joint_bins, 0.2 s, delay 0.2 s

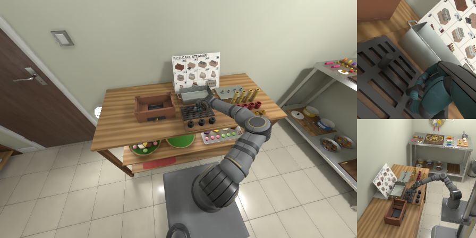R joints 63 76 68 89 -96 36 34, 598 -130 28, 0 0 -100, 100 0 0, 1, tips 15 30 90, 16 51 90, 5 37 59. Torso joints 565. Base. Camera 14 143 711, 61 -13 -79, -20 -98 0

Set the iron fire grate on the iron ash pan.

129 127 129 129 129 128 128 0 128 128 128 128 127 127 128 128 127 128 128 128 128
